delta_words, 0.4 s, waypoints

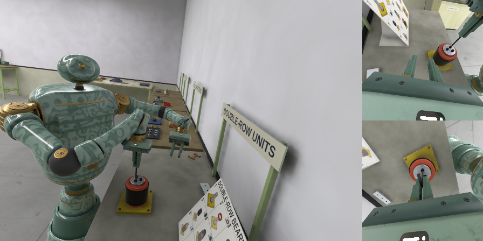R -142 449 726, 1 100 0, -99 1 13, 5. L 27 443 850, -15 57 -80, -98 1 20, 30. Base. Camera 667, 4 29 96, 99 -13 0

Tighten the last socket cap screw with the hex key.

R left 2 down 2 away 22 ccw 11 close 5 L up 1 near 1 tipaway 0 B500500500
